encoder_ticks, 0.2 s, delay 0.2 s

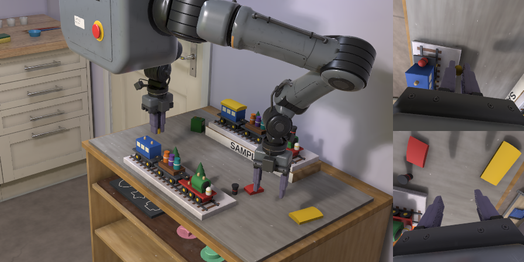R joints 75 57 -120 118 -54 -26 -61, 301 -284 92, -1 0 -100, 44 -90 0, 64. L joints 69 44 -115 126 -65 -35 78, 247 189 110, 0 0 -100, 100 0 0, 16. Torso joints 764. Base. Camera -677 -1137 871, 58 70 -43, 78 -62 4
2896,2697,681,3387,1435,1751,1348,64,2829,2543,742,3485,1308,1646,2939,16,764,0,0,2048

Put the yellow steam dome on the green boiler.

2860,2714,721,3195,1487,1859,1515,64,2906,2249,703,3485,1242,1705,3267,11,763,0,0,2048
